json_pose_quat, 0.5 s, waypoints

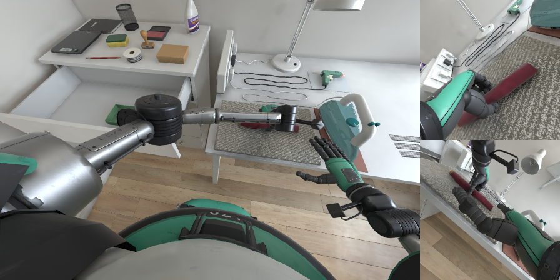R 343 -320 37, 35 7 -94, 92 19 35, 94, tips 118 39 41, 26 144 97, 4 154 102, -18 145 97, -40 123 85. L 516 -167 33, 8 1 -100, -99 7 -7, 28, tips 15 -24 124, 21 -68 125, 4 -66 125, -12 -65 122, -28 -66 109. Base. Camera 125 12 534, 48 10 -87, 17 -99 -2
{"right": {"position": [0.343, -0.320, 0.037], "rotation": [0.116, 0.621, 0.763, 0.137], "gripper": 0.094, "thumb": [0.118, 0.039, 0.041], "index": [0.026, 0.144, 0.097], "middle": [0.004, 0.154, 0.102], "ring": [-0.018, 0.145, 0.097], "little": [-0.040, 0.123, 0.085]}, "left": {"position": [0.516, -0.167, 0.033], "rotation": [0.030, -0.683, 0.730, -0.023], "gripper": 0.028, "thumb": [0.015, -0.024, 0.124], "index": [0.021, -0.068, 0.125], "middle": [0.004, -0.066, 0.125], "ring": [-0.012, -0.065, 0.122], "little": [-0.028, -0.066, 0.109]}, "base": [0.000, 0.000, 0.000]}

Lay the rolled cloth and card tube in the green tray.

{"right": {"index": [0.027, 0.143, 0.097], "middle": [0.004, 0.153, 0.102]}, "left": {"gripper": 0.010, "thumb": [0.015, -0.026, 0.125], "index": [0.021, -0.061, 0.125], "middle": [0.004, -0.057, 0.126], "ring": [-0.013, -0.055, 0.121], "little": [-0.028, -0.057, 0.109]}}
